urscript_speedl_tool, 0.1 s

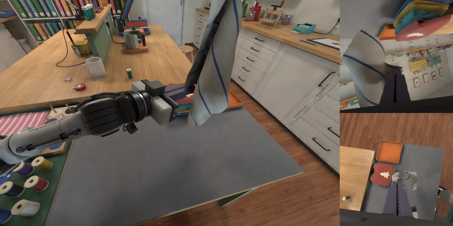R 88 -5 296, 19 93 31, 30 25 -92, 2. L 62 231 332, 73 20 65, -66 -5 75, 2. Base. Head 0 46. Camera 1258, 0 72 70, 100 0 0

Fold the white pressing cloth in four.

speedl(in_tool([0.031, 0.014, -0.001, -0.03, -0.30, 0.02]), a=5) # right
rq_move(255) # right
speedl(in_tool([-0.012, 0.014, -0.072, 0.12, 0.29, 0.08]), a=5) # left
rq_move(254) # left
set_base([0.000, 0.000, 0.00])
set_head([0.00, 0.00])
